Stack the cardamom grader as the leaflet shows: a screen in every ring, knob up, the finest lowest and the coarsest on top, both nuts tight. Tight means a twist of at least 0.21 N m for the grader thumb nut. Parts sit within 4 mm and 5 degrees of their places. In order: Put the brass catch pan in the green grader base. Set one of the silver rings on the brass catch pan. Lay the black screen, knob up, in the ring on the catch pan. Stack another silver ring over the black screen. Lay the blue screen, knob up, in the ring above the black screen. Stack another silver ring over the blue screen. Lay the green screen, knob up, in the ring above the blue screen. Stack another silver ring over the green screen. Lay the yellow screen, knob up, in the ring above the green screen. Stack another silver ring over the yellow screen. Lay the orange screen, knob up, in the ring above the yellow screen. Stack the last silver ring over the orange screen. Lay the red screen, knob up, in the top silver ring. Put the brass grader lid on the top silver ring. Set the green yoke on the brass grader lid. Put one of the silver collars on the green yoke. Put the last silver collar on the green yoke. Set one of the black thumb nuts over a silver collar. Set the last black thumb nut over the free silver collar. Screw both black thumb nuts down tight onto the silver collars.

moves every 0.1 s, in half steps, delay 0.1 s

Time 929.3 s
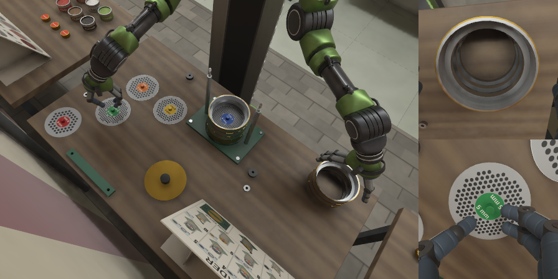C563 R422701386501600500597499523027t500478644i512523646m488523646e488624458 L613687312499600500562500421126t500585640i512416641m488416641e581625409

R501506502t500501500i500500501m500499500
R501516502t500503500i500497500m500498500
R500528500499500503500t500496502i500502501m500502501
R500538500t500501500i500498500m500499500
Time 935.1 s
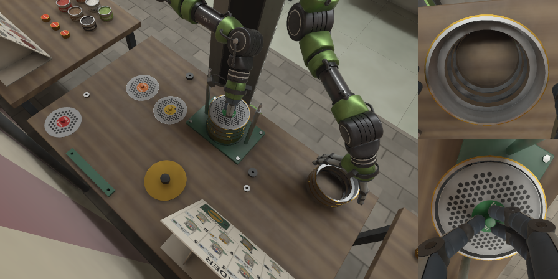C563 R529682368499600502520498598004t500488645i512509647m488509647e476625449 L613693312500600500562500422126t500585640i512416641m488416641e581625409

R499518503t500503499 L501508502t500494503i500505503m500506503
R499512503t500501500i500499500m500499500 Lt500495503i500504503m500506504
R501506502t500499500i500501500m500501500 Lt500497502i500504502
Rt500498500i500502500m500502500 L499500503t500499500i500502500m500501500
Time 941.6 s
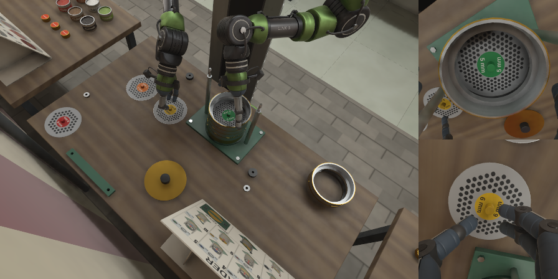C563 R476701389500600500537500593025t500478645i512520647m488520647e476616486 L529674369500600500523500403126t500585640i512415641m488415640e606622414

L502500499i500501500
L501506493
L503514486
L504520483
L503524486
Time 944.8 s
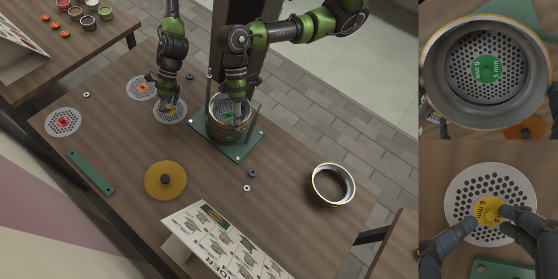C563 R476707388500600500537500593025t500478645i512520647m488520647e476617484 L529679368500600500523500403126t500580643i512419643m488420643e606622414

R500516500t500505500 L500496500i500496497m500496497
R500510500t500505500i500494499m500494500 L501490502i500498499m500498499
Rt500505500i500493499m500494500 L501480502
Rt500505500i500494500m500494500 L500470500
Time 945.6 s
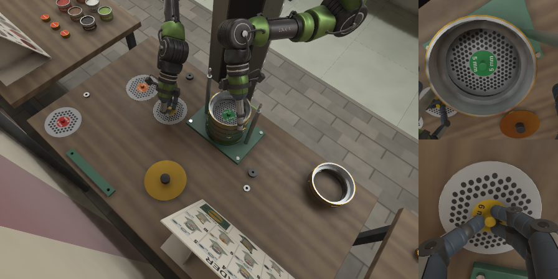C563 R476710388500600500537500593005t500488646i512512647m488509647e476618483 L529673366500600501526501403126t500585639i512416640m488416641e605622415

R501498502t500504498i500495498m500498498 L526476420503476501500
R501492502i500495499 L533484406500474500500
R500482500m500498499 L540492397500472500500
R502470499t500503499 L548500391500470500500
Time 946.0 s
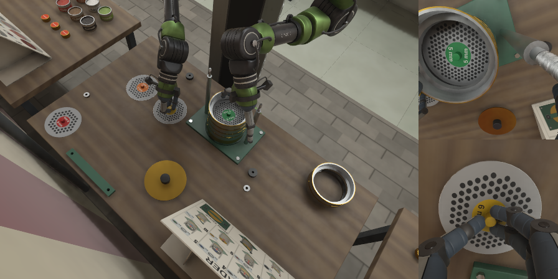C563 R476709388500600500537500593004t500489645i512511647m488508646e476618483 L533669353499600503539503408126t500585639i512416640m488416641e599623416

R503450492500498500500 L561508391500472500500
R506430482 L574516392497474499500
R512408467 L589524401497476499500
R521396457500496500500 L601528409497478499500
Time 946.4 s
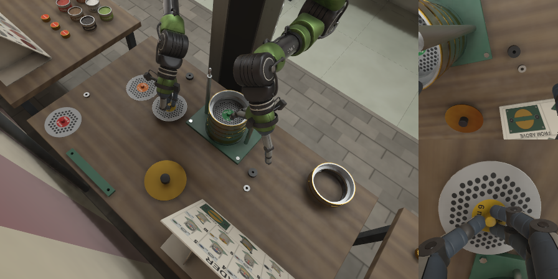C563 R476701387500600500537500593004t500489645i512511647m488508646e476617484 L543670335498600503553504415126t500585639i512416640m488416641e590624415

R532386446502496499500 L615534422497482497500
R541384438502494499500 L624536434497488497500
R555386434 L631540446497492497500
R565392432500494500500 L635540455497494497500
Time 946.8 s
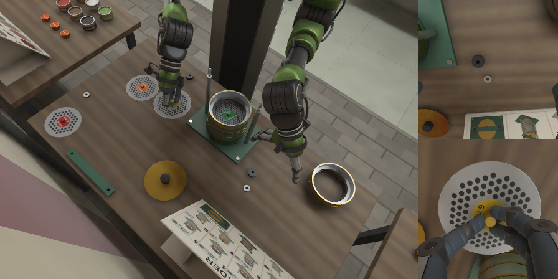C563 R482683377500600500534500594004t500488645i512511647m488508646e474619480 L562676322498600502561503421126t500585639i512416640m488416641e586625414

R581408434 L639542465
R593424438500496500500 L639544471497496497500
R605444446500496500500 L639544475
R614462457500496500500 L637544480
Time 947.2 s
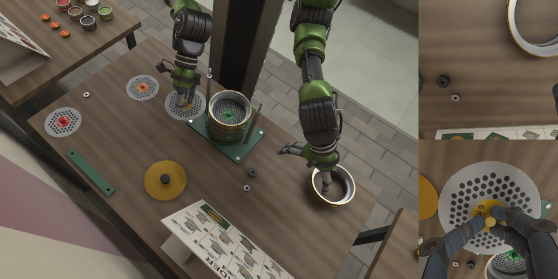C563 R495668367500600500532500595004t500488645i512511647m488508646e473623466 L584683315499600501563502422126t500585639i512416640m488416641e583625414

R619480473500496500500 L628542484
R617494491500496500500 L617540489497502497500
R610508511 L600536491
R601518525499498498500 L580530495
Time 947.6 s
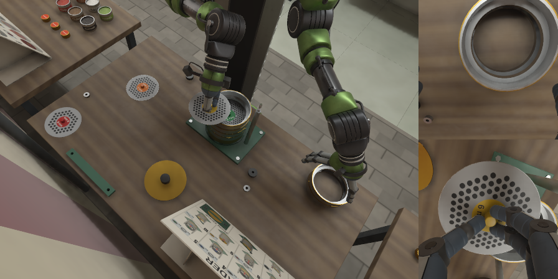C563 R514665362499600500530500596004t500488645i512511647m488508646e475625453 L605690312499600501563501422126t500585639i512416640m488416641e581625411

R583526533 L551520498
R564528534
R538522525
hold
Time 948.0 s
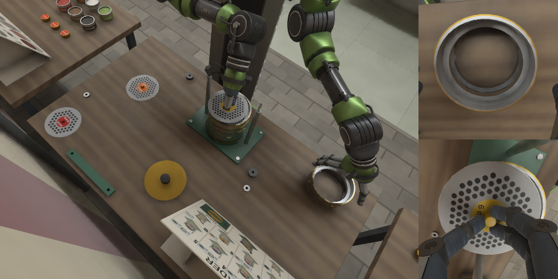C563 R527669367499600500529500596004t500488645i512511647m488508646e477625449 L613693311500600500562500422126t500585639i512416640m488416641e581625408

hold
hold
Ri500495498m500499500
hold
hold
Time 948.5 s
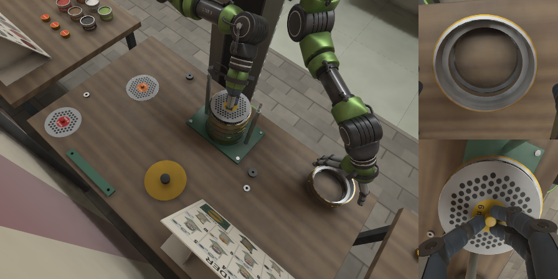C563 R529670368500600500529500596004t500488645i512511647m488508646e477625448 L613693311500600500562500422126t500585639i512416640m488416641e581625408

hold
R498498505
L499498503
hold
R500498504
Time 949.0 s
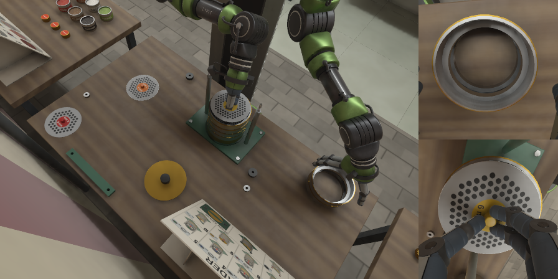C563 R529670368500600500529500596004t500488645i512510647m488508647e477625449 L613693311500600500562500422126t500585639i512416640m488416641e581625408

hold
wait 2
R501506502502498499500 L500508504500502500500
R501514502504498498500 L499520507
R501522502 L499532507
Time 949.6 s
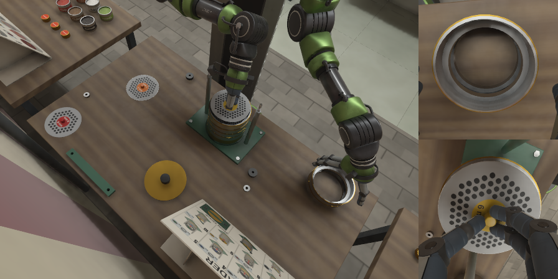C563 R529671368500600501529499596004t500488645i512510647m488508647e477625449 L613694312500600500562500422126t500585639i512416640m488416641e581625408

R501528502504500498500 L500536504
R499530503 L499530503
R499530503 L499522503t500497502i500504502m500504502
R499526503 L499514503i500504503m500504503
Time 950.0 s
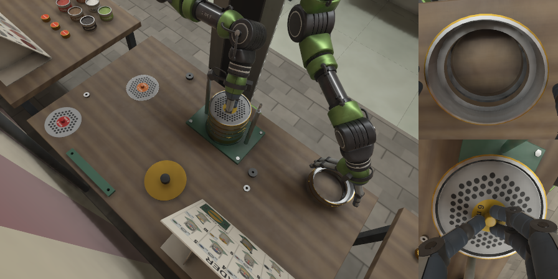C563 R529675368501600503528497596004t500488645i512510647m488508647e477625449 L613700312500600500562500421126t500585639i512416641m488416641e581625408

R499520503t500502500i500497499 L499508503t500497503i500504503m500504503
R499512503t500501500i500499500m500499500 Lt500497502i500504502m500504502
R501506502t500499500i500501500m500501500 Lt500495503i500506503m500506503
R501502502t500498500i500502500m500502500 Lt500493504i500505503m500505503
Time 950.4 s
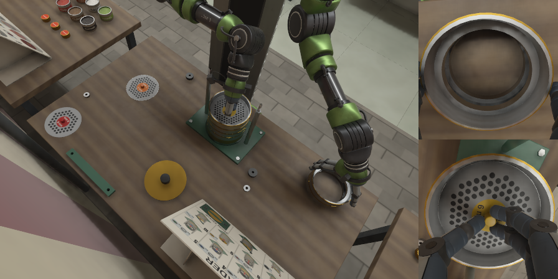C563 R529679368501600503528497596005t500488646i512511647m488508647e477625449 L613701312500600500562500421126t500581642i512421644m488421644e582625407

Rt500496500i500503500m500504500 Lt500498501i500499500m500499500
Rt500495500i500505500m500505500 L501500502t500492503i500504501m500504501
R499500503t500489500i500509500m500510500 L501500502t500485505i500511504m500511504
R499496503t500489500i500507500m500509500 L501496502t500481506i500515505m500515505
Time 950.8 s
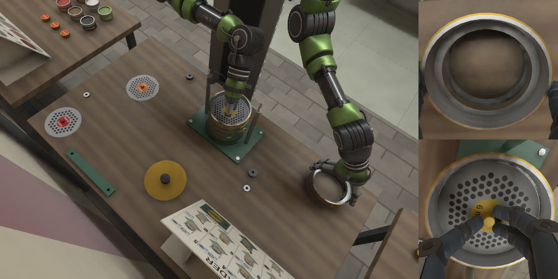C563 R529679368501600503528497596012t500485645i512515647m488512647e477625449 L613701312500600500562500421126t500578644i512422644m488422644e582625407

R499490503t500489500 L499490503
R499480503 L499482503i500515505m500515505
R496470502t500501500 L499472503
R481460497500506500500t500504501 L501462502
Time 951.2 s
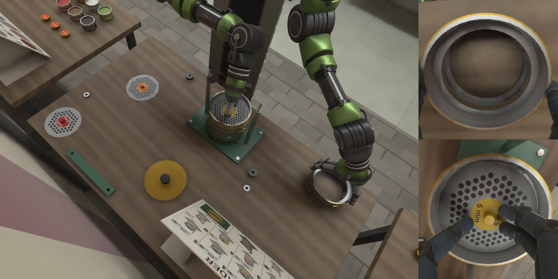C563 R529677368501600503528497596030t500474645i512520647m488520647e477625449 L613700312500600500562500421126t500577644i512422644m488423644e581625408

R460454493502514499500 L497456503
R437454489502524499500t500503500 L478452505500502500500
R416458489504532498500 L454450508500504500500
R398470494504538498500 L427448511500506500500
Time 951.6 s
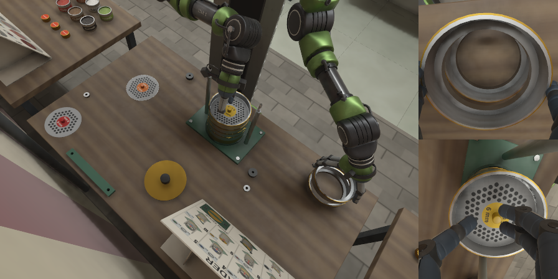C563 R522670366502600504537496593026t500478646i512521647m488520647e477625449 L612693312500600500561500421126t500577644i512423644m488423644e581625409

R386480501504542498500 L405448515500508500500
R379496517502546499500 L387448519501510502500
R377508533501548502500 L375448521501512502500
R378524550499550503500 L367448524501514502500
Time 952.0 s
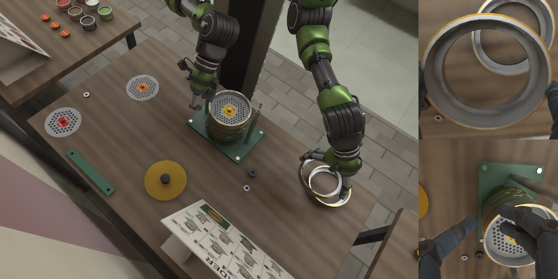C563 R504667367504600505558493581025t500478645i512521647m488520647e475625454 L596685314500600500558500418126t500577644i512423644m488423644e581625414

R381536564499550503500 L364450526500514500500
R386546575497550503500 L361454529501516502500
R390554584498550505500 L360456532501516502500
R396558590498550505500 L360458534501516502500
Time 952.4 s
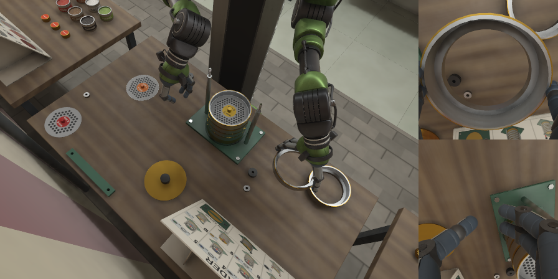C563 R484673377505600503578494562025t500479645i512521647m488520647e473623467 L574677318501600500551500414126t500577644i512423644m488423644e584624417

R400562593498550505500 L360458538501516502500
R405566595498548505500 L362460544501518502500
R408568598500548504500 L365462551501518502500
R415566598500548504500 L369466560501518502500
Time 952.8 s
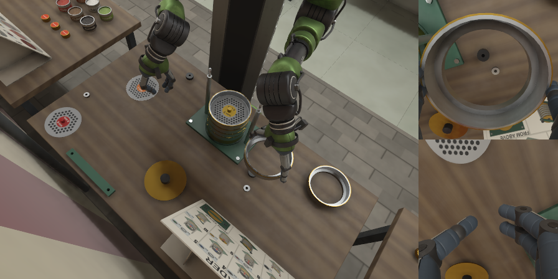C563 R468684391503600501593497538025t500479645i512521647m488520647e476618482 L551671324500600500542500409126t500577644i512423644m488423644e587625415

R418566596500548504500 L377468568501518502500
R425562591500544504500 L389472578501518502500
R433558584500540504500 L406476586501518502500
R445548570500532504500 L427482597503518501500
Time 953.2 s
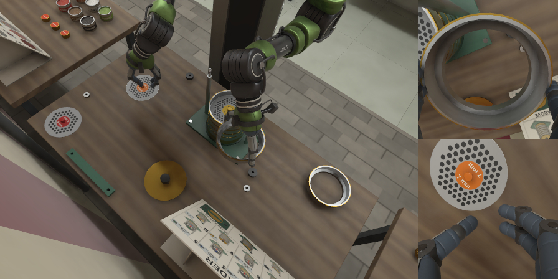C563 R454694406502600500599498512025t500479645i512521647m488520647e487614489 L531666335500600500533499406126t500577644i512423644m488423644e587625411

R456540557502526504500 L449488603503518501500
R472526537501516502500 L473494608503518501500
L494498606501516502500
L512504599500514500500
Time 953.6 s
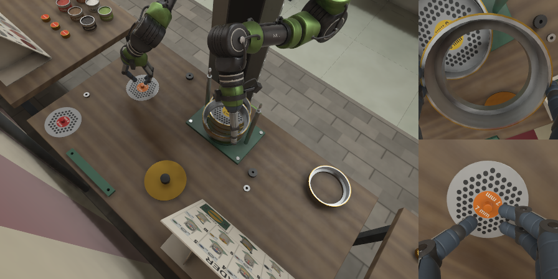C563 R447701415501600500600499499025t500479645i512521647m488520647e498613487 L523664350500600500525500403126t500577644i512423644m488423644e591625411

L525510587500514500500
L531516570502512499500
L532520552503510501500
L524516531
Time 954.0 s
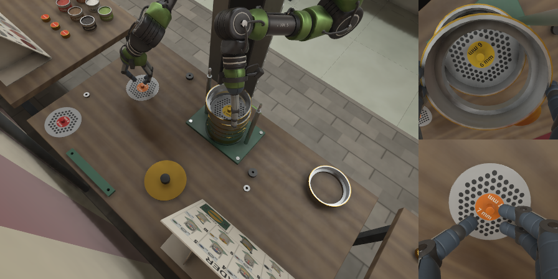C563 R447701416500600500600500498025t500479645i512521647m488520647e499613487 L526666365500600499517499401126t500577644i512423644m488423644e602623413

Lt500484505i500515505m500515505
hold
hold
L500500500
hold
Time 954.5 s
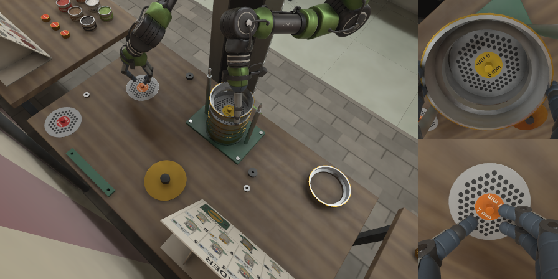C563 R447701415500600500600500498025t500479645i512521647m488520647e499613487 L529668369500600500514500401126t500577644i512423644m488423645e607621414

hold
hold
L502500499
R499500498
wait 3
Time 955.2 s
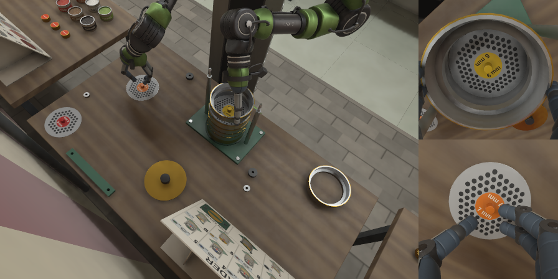C563 R446701415500600500600500498025t500479645i512521647m488520647e499613487 L529668368500600500514500401126t500577644i512423644m488423645e607621414

R503510501 L500506500
R503522501500502500500 L498512501499500498500
R501536502 L498518501
R501542502 L498518501
R500536500 L500516500
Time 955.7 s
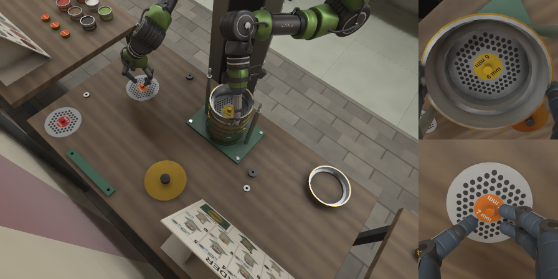C563 R447704415500600500600500497025t500479645i512521647m488520647e498614486 L529670368500600500514500401126t500577644i512423644m488423645e607621414

R500526500t500504500i500495499m500496500 L500512500t500488505i500511504m500511504
R500516500t500505500i500494499m500495500 L502508499t500496502i500504502m500504502
R501510502i500494500m500495500 L501506502t500501500i500499500m500499500
Rt500505500i500495500m500495500 L501502502t500501500i500498499m500498499
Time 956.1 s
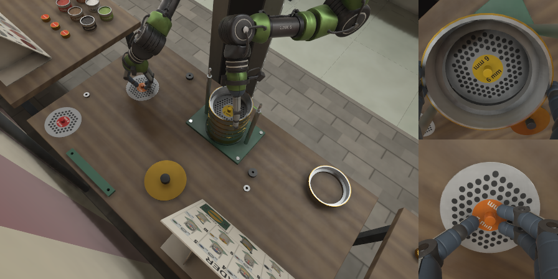C563 R447709415500600500600500497019t500481645i512517647m488518647e498615484 L528672368501600500514500401126t500578643i512423644m488423645e607621414

Rt500505500i500495500m500495500 Lt500502499i500497498m500497498
Rt500505500i500495500m500495500 Lt500503498i500496497m500496497
Rt500505500i500495500m500495500 L500498500t500508495i500493495m500493495
Rt500505500i500495500m500495500 L500494500t500506496i500495497m500495497
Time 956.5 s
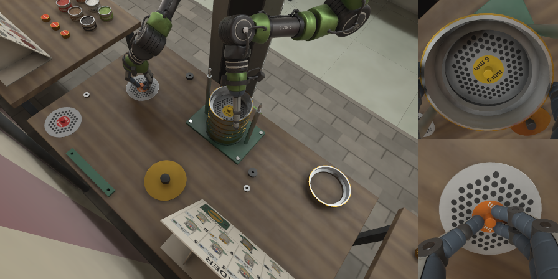C563 R447710415500600500600500497008t500487645i512512647m488512647e498615484 L529673368501600500514500401126t500581642i512420643m488420643e607621414

Rt500499500i500495500m500494500 L500488500t500502498i500499499m500498499
R500498500t500503499i500498499m500497499 L500480500i500501501
R500492500t500504498m500498498 L501472497t500499501i500501501m500501501
R500484500 L504464488500496500500
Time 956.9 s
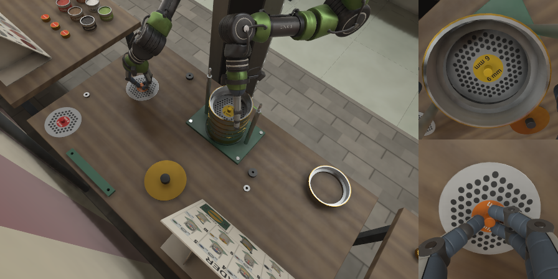C563 R447710415500600500600500497005t500487646i512509647m488509648e498615484 L528672368501600500514500401126t500586639i512416640m488415640e607621414

R502472499 L505460474503490501500
R510460487499494503500t500503499i500498499 L510462457503484501500
R521448472501488502500 L514466440504482500500t500499500
R533436454500480500500 L520474423503478501500
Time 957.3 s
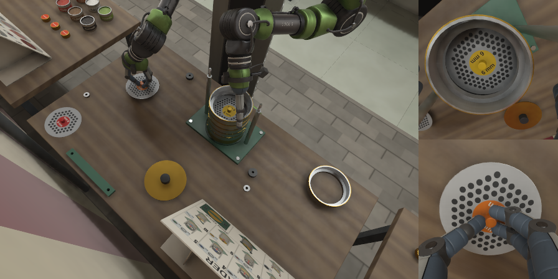C563 R447706415500600500600500497004t500489645i512509647m488510647e498614486 L529665365500600501519501402126t500586639i512416641m488416641e604622415

R545428441500476500500 L526482411503476501500
R555422430499470498500 L532490405503472501500
R564418420499466498500 L541498401502472499500
R570416413499462498500 L550506400500472500500
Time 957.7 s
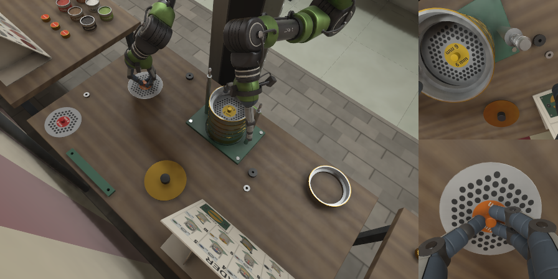C563 R453695406499600500599501510004t500489645i512509647m488510647e488614489 L533662351499600503531504405126t500585639i512416641m488416641e596624416

R576414411500460500500 L558514400500472500500
R581416408500456500500 L570524406500474500500
R586416409501454497500 L581534413497476499500
R590420409501454497500 L594542423497480499500
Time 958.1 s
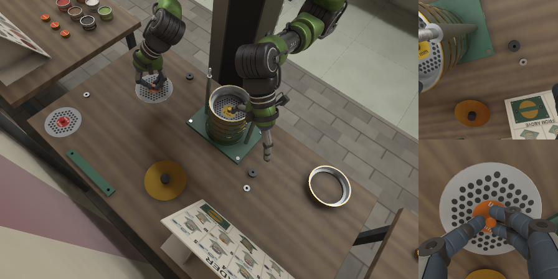C563 R465681392499600500595501532004t500489645i512509647m488510647e477618483 L542664335498600505546505411126t500585639i512416641m488416641e588625413

R593422412501452497500 L606550433497482497500
R599428416499452498500 L617556443497486497500
R603434419499452498500 L624560454495488498500
R608444427500454500500 L627564463495490498500
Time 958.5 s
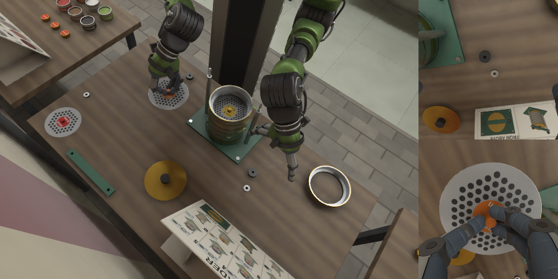C563 R480668377500600500583500556004t500489645i512509647m488510646e473622469 L558671323498600504555504417126t500585639i512416641m488416641e585625413

R612454435500454500500 L630564470495492498500
R617466448500456500500 L632566474497494497500
R618476460499458498500 L632566478497494497500
R617486480499462498500 L629564482
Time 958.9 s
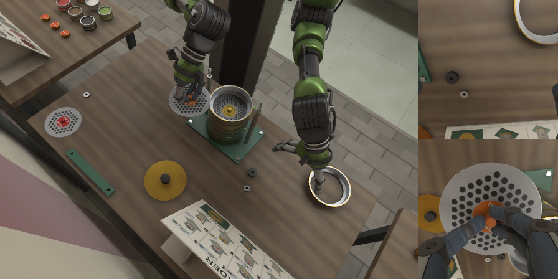C563 R498660365499600500565500576004t500489645i512509647m488510646e475625455 L579682316498600502560503420126t500585639i512416641m488416641e584625415

R613496497499464498500 L624562486497496497500
R606506515499468498500 L615558490
R595512526499472498500 L605554492497498497500
R576520533499478498500 L588544494
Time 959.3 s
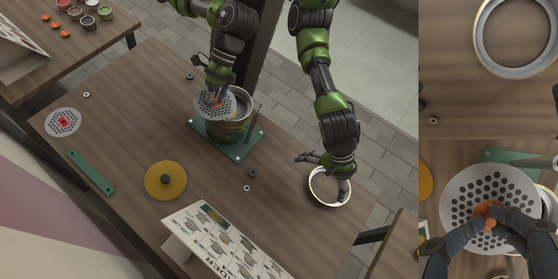C563 R517659363499600500548500588004t500489645i512509647m488510646e478625447 L600692313499600501562502421126t500585639i512416641m488416641e581625412

R559524532499482498500 L570536497
R536520524 L545522499
hold
hold
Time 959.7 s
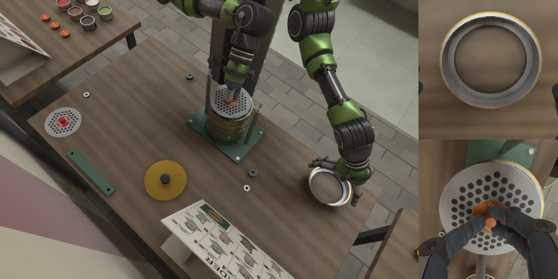C563 R528663368500600500538500593004t500489645i512509647m488510646e478625447 L612699312499600500562501421126t500585639i512416641m488416641e581625408

hold
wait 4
L497496503
hold
R498498505
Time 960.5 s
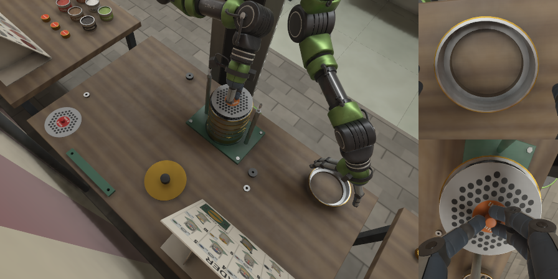C563 R529664368500600500537500593004t500489645i512509647m488510646e478625447 L613700312500600500562500421126t500585639i512416641m488416641e582625408

hold
hold
hold
R501506502501498502500 L501510502
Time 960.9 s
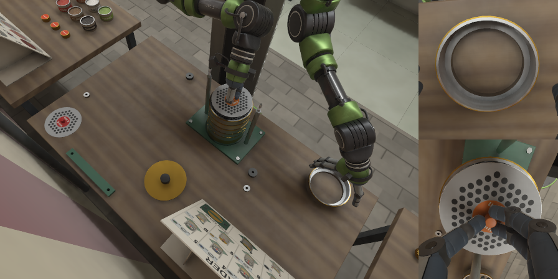C563 R528663368500600500537500593004t500489645i512509647m488510646e478625447 L613699312500600500562500421126t500585639i512416641m488416641e581625408

R499514503502498504500 L502522504
R499522503 L502534504
R499528503 L499536503
R499530503 L499532503
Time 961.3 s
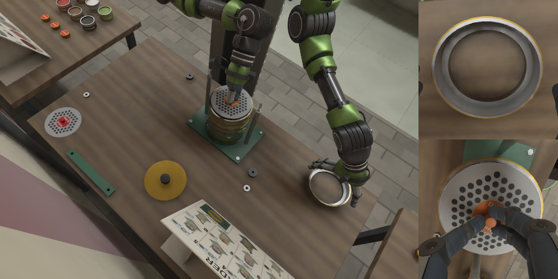C563 R528666368499600501537500593004t500489645i512509647m488510646e478625447 L613703312500600500562500421126t500585639i512416641m488416641e582625407

R500530504 L498524501t500498502i500504503m500504503
R499526503 L500514500t500497502m500505503
R499520503t500502499m500499500 L501508502t500496502i500505503m500506503
R499514503t500501500i500499500 Lt500495503i500506503m500506503
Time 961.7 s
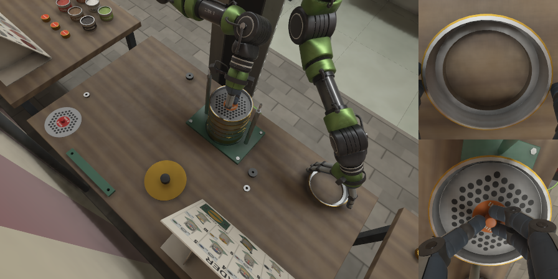C563 R528671368498600501537500593004t500489645i512509647m488510647e478625447 L613707312500600500562500421126t500583641i512419643m488420643e582625406

Rt500499500i500501500m500501500 Lt500497502i500506503
Rt500498500i500502500m500502500 Lt500498502i500501500m500499500
Rt500496500i500504500m500504500 Lt500496501i500504501m500503501
Rt500495500i500505500m500505500 Lt500489504i500509503m500509503
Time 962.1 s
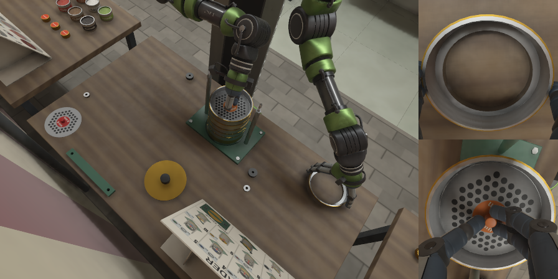C563 R528672368499600501537500593007t500487645i512511647m488512647e478625448 L613708312500600500562500421126t500581643i512422644m488421644e582625406

R501498502t500490500i500510500m500510500 Lt500483505i500514505m500515505
R501494502t500490500i500508500m500510500 L499496503i500514505
R501490502t500491500m500506500 L499490503t500480507i500519507m500518507
R499480503t500498500i500502500m500501500 L499482503
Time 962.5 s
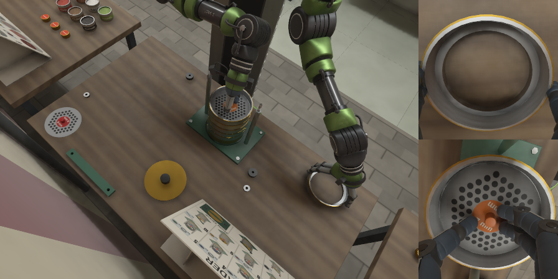C563 R528672368498600501537500593026t500478645i512519647m488521647e478625448 L613708312500600500562500421126t500578643i512424645m488424645e582625406

R496470502t500502500 L496470502i500518506
R482460499500504500500 L482458503i500517505m500517505
R461456494500508500500 L466448506500504500500
R438458491500512500500 L443438508500506500500
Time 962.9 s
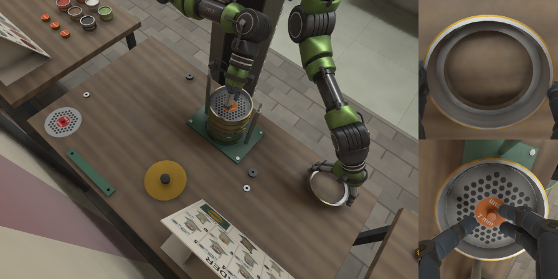C563 R527667368499600501538500593026t500478645i512520647m488521647e478625447 L612703312500600500562500421126t500579643i512425646m488425646e582625407

R417462489500514500500 L424432510500508500500
R400474487500518500500 L408426512498510501500
R387484488500520500500 L396424515500512500500
R376498493500522500500 L387422519500514500500
